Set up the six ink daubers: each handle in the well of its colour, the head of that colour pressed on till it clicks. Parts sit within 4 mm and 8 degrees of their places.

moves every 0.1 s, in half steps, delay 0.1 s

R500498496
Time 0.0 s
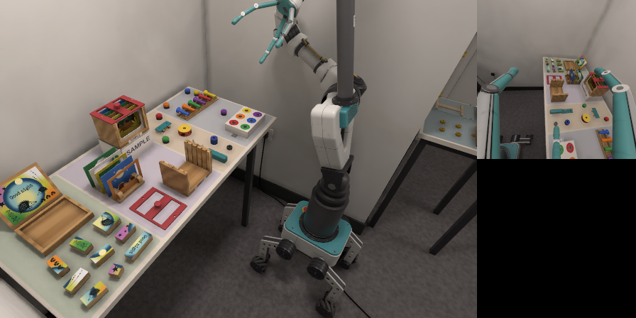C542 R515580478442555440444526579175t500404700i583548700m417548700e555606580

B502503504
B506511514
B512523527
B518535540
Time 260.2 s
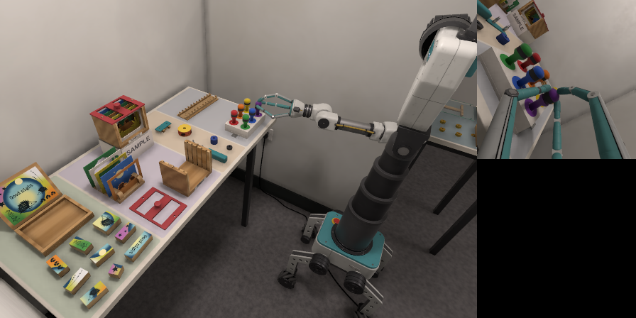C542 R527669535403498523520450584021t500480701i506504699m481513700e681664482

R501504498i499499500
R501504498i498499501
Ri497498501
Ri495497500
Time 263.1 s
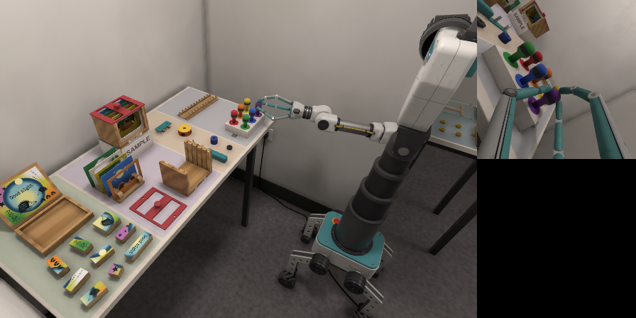C542 R527671535403498523520450584026t500479700i509507701m480518700e681664482

R505494496t500487500i518509499m487503500
R517494493t500490500i516508499m489501500
R533494488t500496499m495499499
R555488485499500497500m501498500
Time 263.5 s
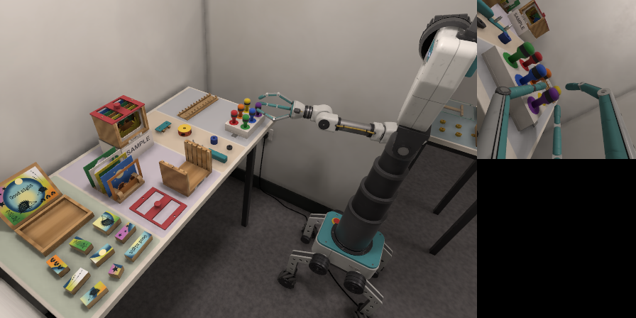C542 R529670535403498523520450584054t500468700i527516700m468519700e683664481

R568476481499500493500t500501500m503497500
R571454480498500483500m504497500
R564432481494500472500e558482487
R547414488491500464500i500499500e529492501
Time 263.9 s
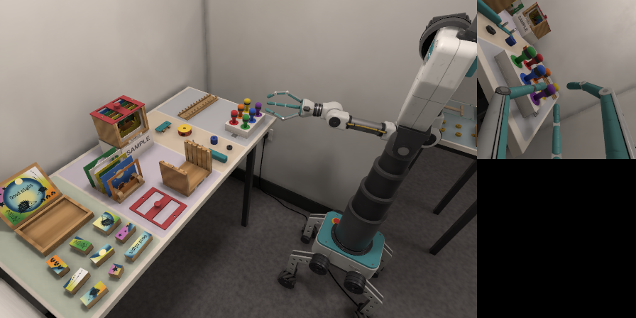C542 R540665532403506522516450585051t500469700i527516700m472516700e693661478

R530410493491500461500e497502519
R515414497491500464500e469512529
R506426496492500467500e454514537
R504444497494500472500e453514539
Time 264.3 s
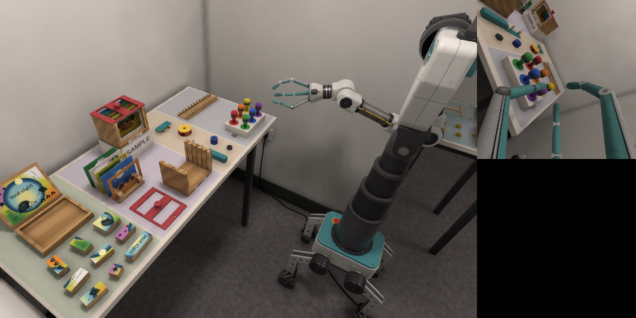C542 R544653531406527522506452587050t500469700i527516700m473516700e690662481

R502458496497500480500
R502476496497500487500
hold
hold
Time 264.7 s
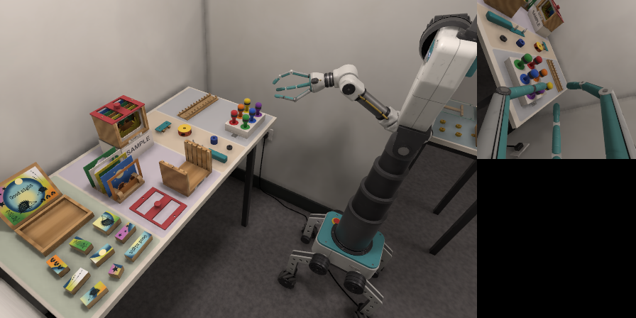C542 R544648531409536521502453588050t500469700i527516700m473516700e685664485

hold
hold
hold
hold
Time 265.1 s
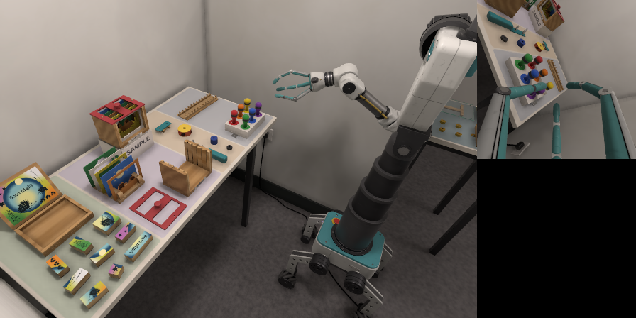C542 R544649531409536521502453588050t500469700i527516700m473516700e685664485

hold
hold
hold
hold
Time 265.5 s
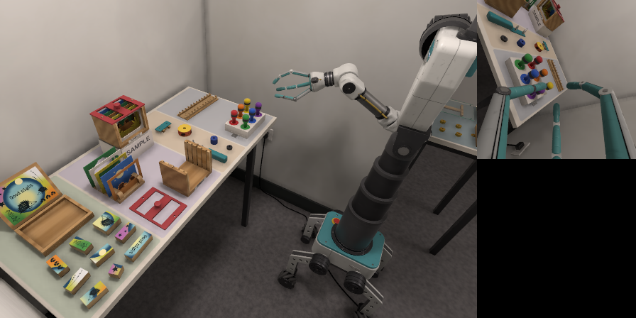C542 R544649531409536521502453588050t500469700i527516700m473516700e685664485

done
